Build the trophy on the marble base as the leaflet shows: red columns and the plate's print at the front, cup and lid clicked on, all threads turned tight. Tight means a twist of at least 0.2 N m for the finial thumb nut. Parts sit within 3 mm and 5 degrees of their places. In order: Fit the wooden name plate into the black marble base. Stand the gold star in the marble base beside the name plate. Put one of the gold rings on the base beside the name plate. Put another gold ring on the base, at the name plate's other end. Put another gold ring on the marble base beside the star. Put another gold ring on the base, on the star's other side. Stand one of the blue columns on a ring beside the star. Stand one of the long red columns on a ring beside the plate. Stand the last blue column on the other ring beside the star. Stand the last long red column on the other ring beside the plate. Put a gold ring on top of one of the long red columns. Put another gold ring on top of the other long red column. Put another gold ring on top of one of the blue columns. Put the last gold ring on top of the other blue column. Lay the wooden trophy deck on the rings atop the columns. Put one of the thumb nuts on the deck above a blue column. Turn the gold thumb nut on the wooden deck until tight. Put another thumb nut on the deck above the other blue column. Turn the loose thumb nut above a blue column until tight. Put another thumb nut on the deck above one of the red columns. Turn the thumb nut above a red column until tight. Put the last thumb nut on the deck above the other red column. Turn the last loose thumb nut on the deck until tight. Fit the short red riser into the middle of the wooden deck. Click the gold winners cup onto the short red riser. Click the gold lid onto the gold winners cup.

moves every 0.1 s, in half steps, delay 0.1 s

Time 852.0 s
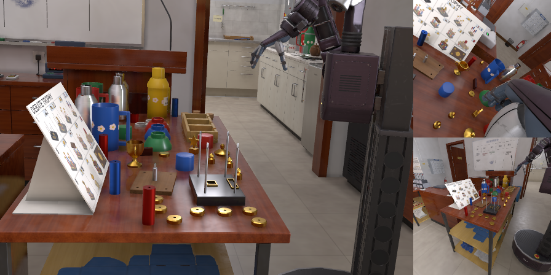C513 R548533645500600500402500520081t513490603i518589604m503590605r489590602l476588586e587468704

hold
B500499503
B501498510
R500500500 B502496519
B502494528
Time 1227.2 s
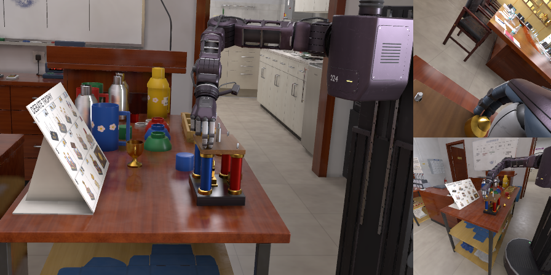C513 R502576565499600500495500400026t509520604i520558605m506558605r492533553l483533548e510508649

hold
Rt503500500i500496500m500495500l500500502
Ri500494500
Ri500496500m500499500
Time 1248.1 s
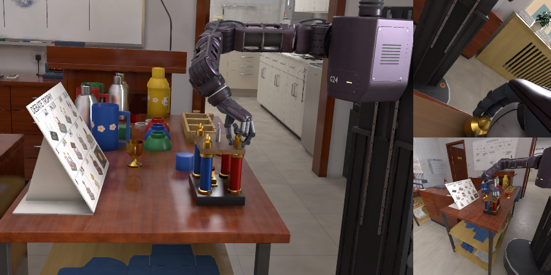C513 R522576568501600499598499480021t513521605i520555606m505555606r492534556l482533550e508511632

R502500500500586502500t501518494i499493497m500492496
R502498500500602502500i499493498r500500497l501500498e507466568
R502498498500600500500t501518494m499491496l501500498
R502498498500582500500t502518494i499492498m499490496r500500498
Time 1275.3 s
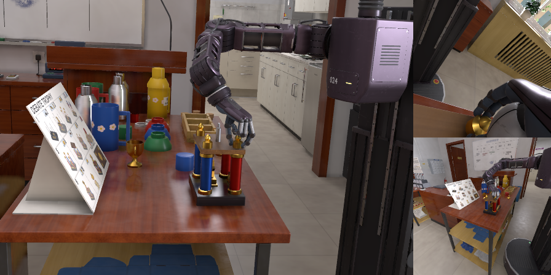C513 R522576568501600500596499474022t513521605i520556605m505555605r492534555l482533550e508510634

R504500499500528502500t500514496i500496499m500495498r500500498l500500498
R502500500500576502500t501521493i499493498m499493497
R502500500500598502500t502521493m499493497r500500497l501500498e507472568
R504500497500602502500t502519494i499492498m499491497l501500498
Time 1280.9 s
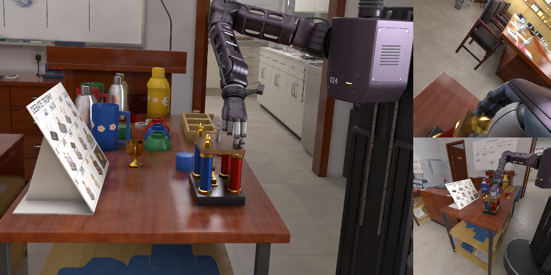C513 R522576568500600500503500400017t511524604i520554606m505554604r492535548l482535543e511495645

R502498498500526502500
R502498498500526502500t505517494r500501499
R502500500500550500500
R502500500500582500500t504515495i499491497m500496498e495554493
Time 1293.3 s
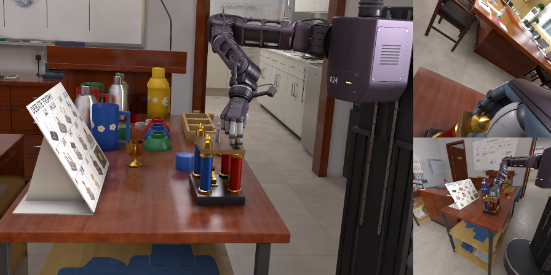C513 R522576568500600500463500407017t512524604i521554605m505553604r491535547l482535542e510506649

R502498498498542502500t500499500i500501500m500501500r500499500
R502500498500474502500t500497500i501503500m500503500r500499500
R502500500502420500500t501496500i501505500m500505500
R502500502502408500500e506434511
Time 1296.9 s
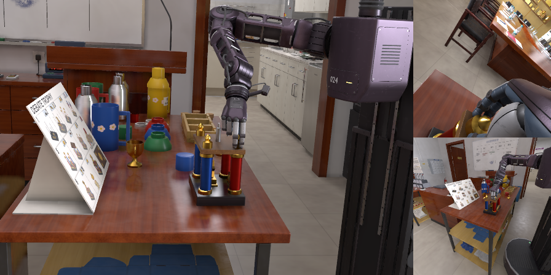C513 R522576568500600500492500400018t512523604i520554605m505555605r492535547l482535542e511501648

R500500498500580500500i499493498m500492497e495552495
R500498498500580500500t501507498i500497499m500497499
R500498498498560500500t500499500i500501500m500501500
R500500498500502502500t500497500i500503500m500503500
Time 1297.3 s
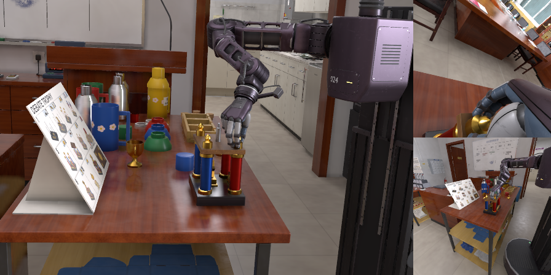C513 R522576568500600500444500417019t511523604i521554605m505555605r491536547l482535542e510510647

R502502500502436502500t501497500i500504500m500505500
R502500502502410500500m500503500e507442523
R504498499500414498500t500498500r500500501l500500501
R507498496500422498500t501499500i500502500l500499503
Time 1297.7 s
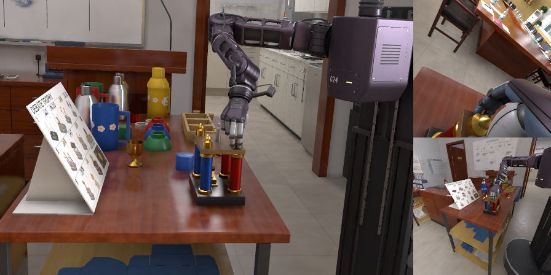C513 R522577568500600501481501402027t512520604i521558605m505559605r491536547l482535542e510506649

R505498497500436498500r500500504l501497504
R496496499498454500500m500501500r501497504l500499503e510430447
R493496497498466502500r500498505l500500502e501496494
R500500498498468500500i499501501r500499504l500500501
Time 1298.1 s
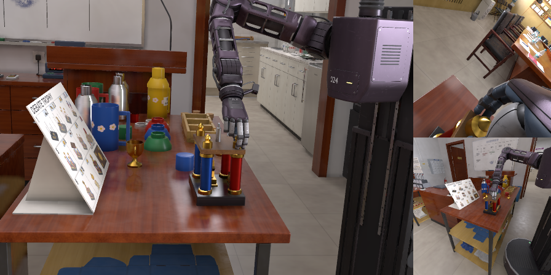C513 R522576567500600500523500403028t513519604i521560605m505560605r492534551l481533546e512489639

R502500502500466500500l501500501
R502500502500466500500r500500502l501500501
R504498497500464500500l500500501e495538507
R504500499500440500500l500500501
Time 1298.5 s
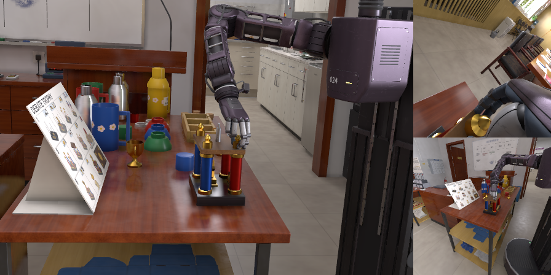C513 R522576568500600500546500411029t513519604i520561606m505560605r492533555l482533548e510500645

R504500499500410502500t500503501i500495500m500498501l500500502e491552467
R502500500500392500500t500504501i500494500m500496501e491538434
R502500498500390500500t500505500i500494499m500495500
R504498497500420500500t500503500i500498500
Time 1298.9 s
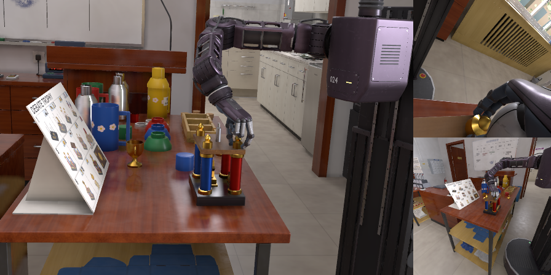C513 R522576568500600500590500457023t513521605i520556606m505558606r492533555l482533550e509509638

Rt500508498i500496499m500497499
R502500500502522502500t500516495i499492498m500495498r500500498l501500498
R502500500502564502500t501523492i499490497m500492497
R504500499500584502500t501521493r500500497
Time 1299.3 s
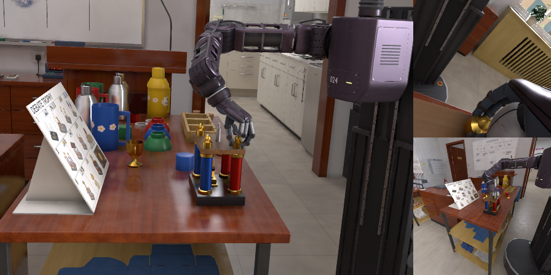C513 R522576568500600500594500467018t513523605i520553605m505555605r492533554l482533549e508511633

R502500498500588502500t504521493i498490497m499490496l500500498e507464558
R501498496500590500500t506521493r500500498
R499500496500588502500t506518495i498492498m499491497r500500498e509436525
R499498496498572500500t503508498i500497499m500496499r500500499
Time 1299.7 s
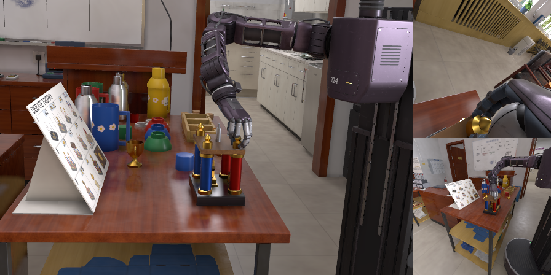C513 R522577568500600501556501417017t509524604i520552605m505555605r492533552l482533546e509505644

R499498496498552500500t501499500i500501500m501501500r500500501l500500501e506454501
R499498496498530500500t502497500i500503500m501503500
R502500498500508500500t501495500i499504500m501505500e501502504
R502500500500496500500e500518508
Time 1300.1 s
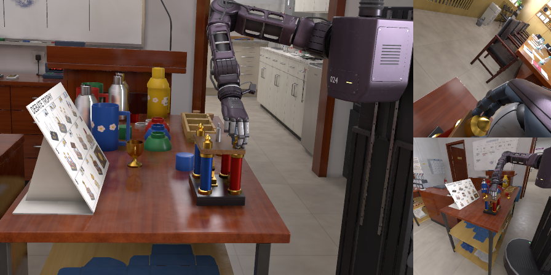C513 R522576568499600499527500404022t509521604i521555605m506557605r492533552l482533547e511496644

R502500500500494500500m500502500e498522513
Rt502499500i500503500r500500501l500500501e499514506
Rt503500500m499500500r500500502
Rl500500501
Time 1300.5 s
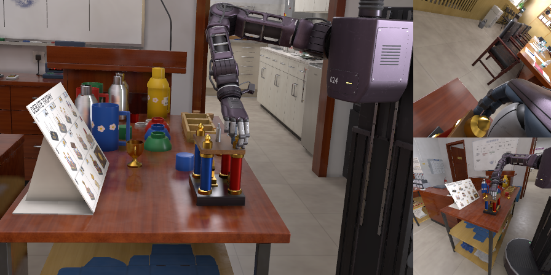C513 R522576568500600499530499404028t510518604i520559605m506560605r492533553l482533548e511499646

Rl500500501
Rt501500500r500500501
Rl501500501
Rr500501501e500508508
Rt500505500i500495500m500495500
R504500499
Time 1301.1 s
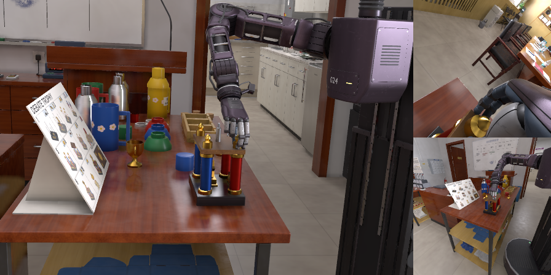C513 R522576568500600499530500405029t512518604i520560605m505560605r492533555l482533549e511499646

Ri499494500m500495500
Rt500499500i499494500m500495500l500499501
Ri500494500m500495500
Rt501510498i500496499m500497499
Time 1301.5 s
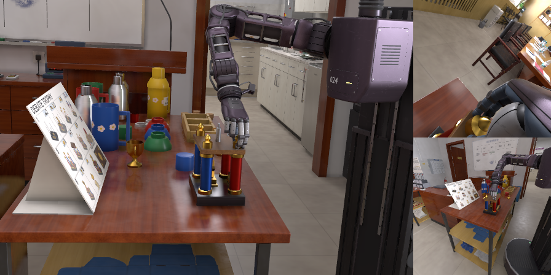C513 R522576568500600499530500404021t512520605i520554606m505554605r492534555l482533550e510500647

Rt503522493i499492496m500493496r500500498l500500498
Rt504532488i498488495m499489494l501500498
R502498500502510500500i497487495m499488494r500500497l501500498e500502502
R504498499502530500500i497485494m499487494l501500498e501510516
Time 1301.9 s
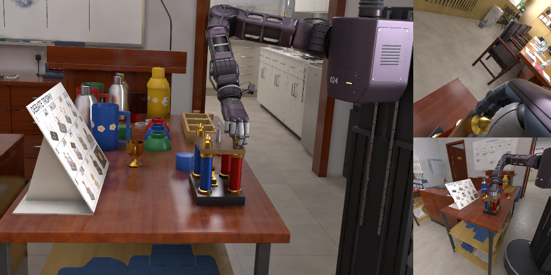C513 R522577568500600499530500404017t512523604i521553605m505553605r492534554l482533549e510500647

R504500499500550500500r500500498e503534524
R504500497500562500500t507529488r500500498l500500498
R502498498500568500500
R500498498498570500500t512529488i497487495m500485493r500500498l500500498
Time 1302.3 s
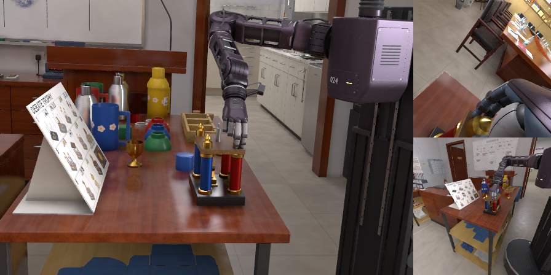C513 R523577568500600501499501400016t506524604i520551605m505554605r492534552l483533547e511506651

R497498496498572502500
R496498499500570502500t512528488i498489496m499483492r500500498l500501498
R496498499500566500500e493516465
R496498499500544500500
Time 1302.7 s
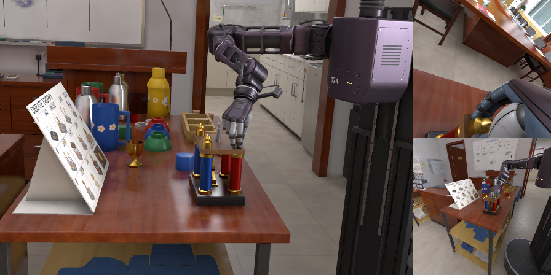C513 R523577567500600500451500413015t507524604i520549604m506555605r492534549l482533544e510516649

Ri497490496m499482492r500501499l500501499
Rt513528488
hold
hold
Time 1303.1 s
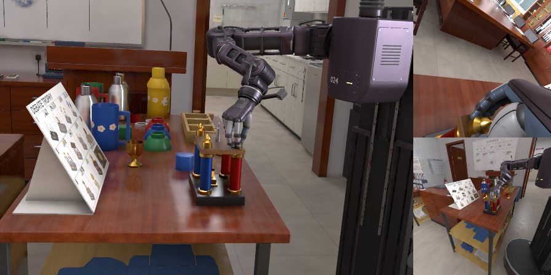C513 R523576567500600499436500423015t508524604i521549605m507556606r492534548l482534543e510516646

Rt507515496i498495498m498490496
Rt500501500i501500500m499500500
Rt500498500i500502500m500502500
Rt500496500i500504500m500504500
Rt502495500i500509500m500506500r500500502l500500501
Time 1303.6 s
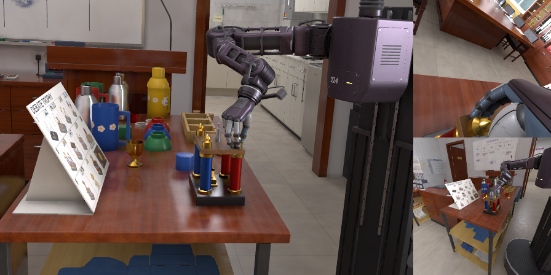C513 R522576567500600500436500423019t507522604i522551605m507557606r492535548l482534543e510516646

Rt504496500i499509500m499503500r500499503l501498502
Rt504498500i498507500l500499504
Ri498502500m499499499r500500505
R502500500500482500500t502501500l500500502
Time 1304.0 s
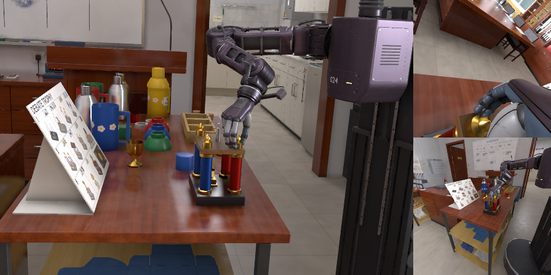C513 R522576567500600500436500424031t511518604i521561605m506562606r492534550l482533545e510516646

R502500500500452500500l500500501
R502500502500430500500r499500502l500500501
R504500501500422500500l500500501
R504498499500424500500r500500501l500500501
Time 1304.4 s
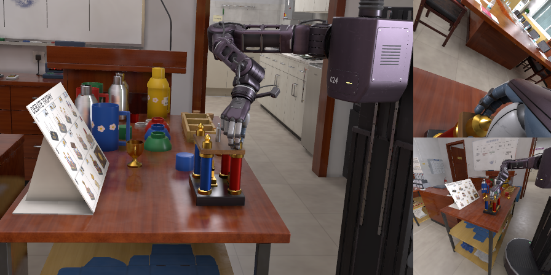C513 R522577568500600500468500405029t513519604i520560605m506561605r492534555l482533548e511513651

R504498497500430500500l500500501e499432484
R502498498500436500500l500500501
R498498498500442500500e499468476
R497498496500444500500l501500501e498524498
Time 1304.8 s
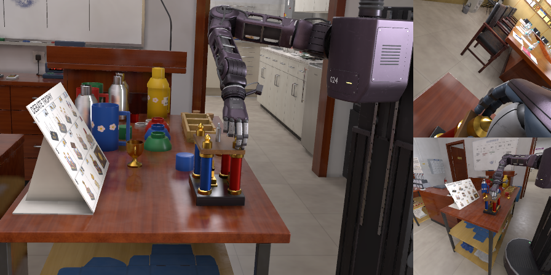C513 R523577568500600501511501401029t513519604i520560605m506561605r492534556l482533549e511501648

R504498497500450498500
R504498499500468498500
hold
R502500498
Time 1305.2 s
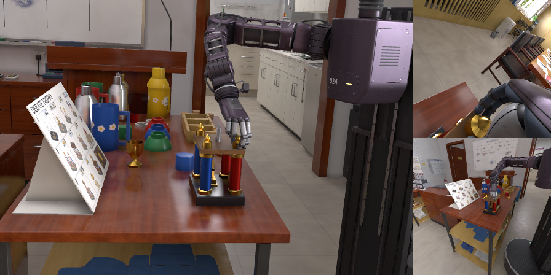C513 R522576567500600500544500410029t513519604i520560605m506561605r492534556l482533550e510506648

hold
Rt500504500i500496500m500496500
hold
Ri500496500m500496500
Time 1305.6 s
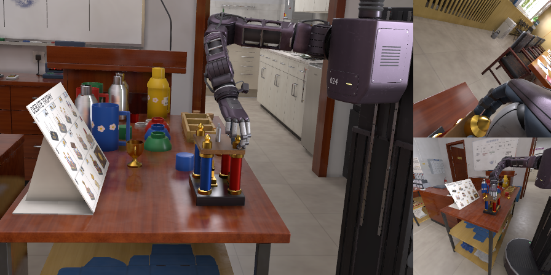C513 R522576567500600500544500410026t513520604i520558605m506559605r492534556l483533550e510506648

Rt500498500i500496500m500496500
Ri500496500m500496500
Ri500496500m500496500
Rt500501500i499500500m499500500
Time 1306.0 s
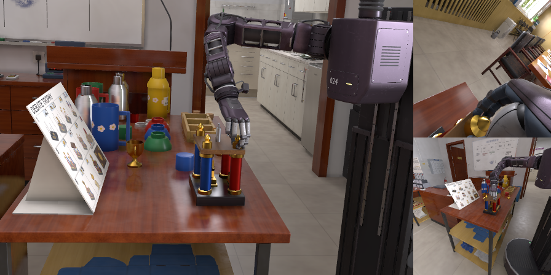C513 R522576567500600500544500410023t513520604i520555605m506555605r492534556l483533550e510506648

Rt501512498i499496499m499496498r500500498l500500499
Rt501517496i499493498m499493497l500500498
Rt501514497m500494498r500500497
R502498498500516500500t501515496i499492497m500492497l500500498
R502500498500542502500t501518494i499491497m500491496r500500498l500500498e503476504
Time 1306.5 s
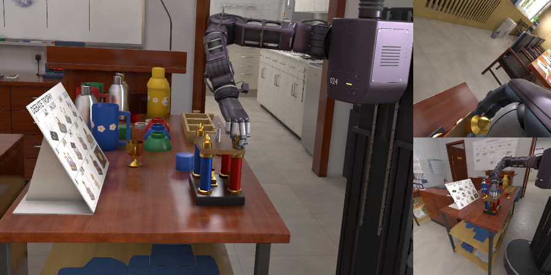C513 R522576567500600500544500410019t513522604i520553605m505554605r492534554l482533548e510506648

R504500499500558502500t502518494r500500498e504494518
R504500499500566500500t503520494i498490497m500489496r500500498l501501498e504536532
R502500498500572498500t506522492i498489496m500488495r500500498
R500498498498578500500t510525491i497488496m499486494r500500498l500500498
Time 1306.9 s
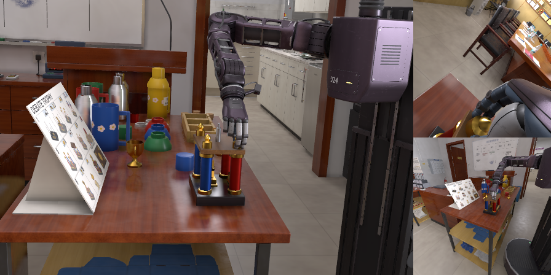C513 R522577567500600501508501400017t508523604i521552605m505554605r492534551l482533546e511507651

R502498498498580502500t512527489i497486495m499485493r500500498l500500498
R502498498500580502500
R504498499500578500500t515526490r499501498l500501499e493524463
R504498499500550500500t518526489
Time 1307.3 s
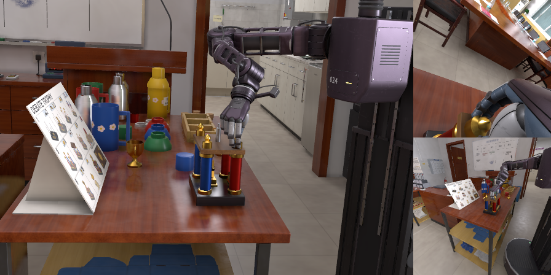C513 R522577567500600500454500411014t503525603i521550605m507553605r492534549l482534544e511517650

R504498499t519527489m497485493
hold
Rt521527488r500501499
Rt521527488i496486494m500487494
